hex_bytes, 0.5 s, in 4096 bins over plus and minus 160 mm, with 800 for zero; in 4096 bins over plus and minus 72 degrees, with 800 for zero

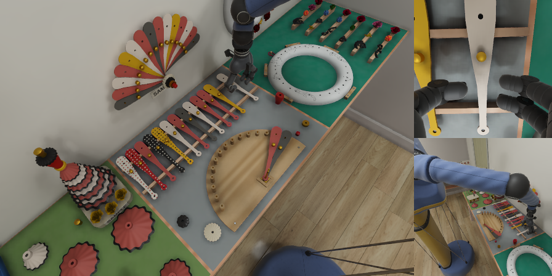R 90 792 741, 0 100 0, 75 0 66, 40, tips 0 -32 158, 15 31 160, -15 30 160. Base. Camera 1590, -6 86 51, 100 8 0

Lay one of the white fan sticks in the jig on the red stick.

8657E88E880480D7F1D3B8008567FF800794801800795801800800800
